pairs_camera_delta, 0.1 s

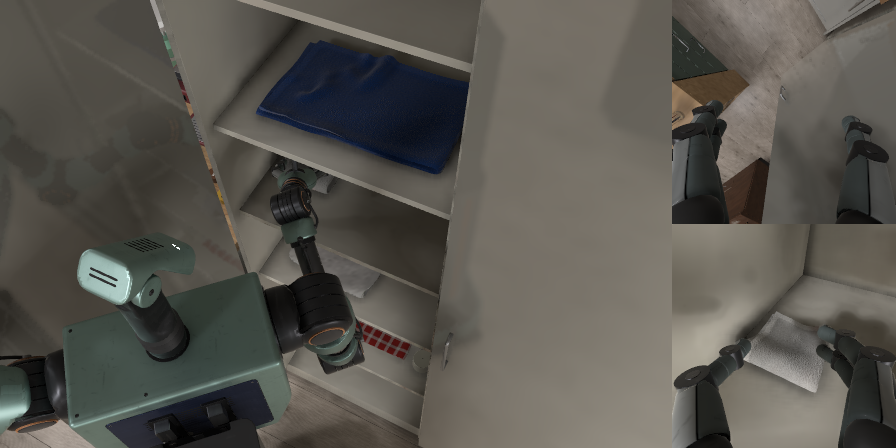R -83 -152 1629, 6 -49 87, 99 -8 -11, 74, tips 0 -46 145, 12 45 147, -12 45 147. L -633 160 1263, 6 56 83, 96 -27 11, 126, tips 0 75 145, 12 -74 147, -12 -74 147. Camera 1691, -6 -56 -83

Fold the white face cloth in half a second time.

R: position x=-23 y=+36 z=-21 rotation rx=+1.4 ry=-5.1 rz=-8.7 grip=+11 thumb thumb_x=+0 thumb_y=-5 thumb_z=+0 index index_x=+0 index_y=+5 index_z=+0 middle middle_x=+0 middle_y=+6 middle_z=+0 | L: position x=+1 y=+1 z=-2 rotation rx=+0.1 ry=-0.1 rz=+0.0
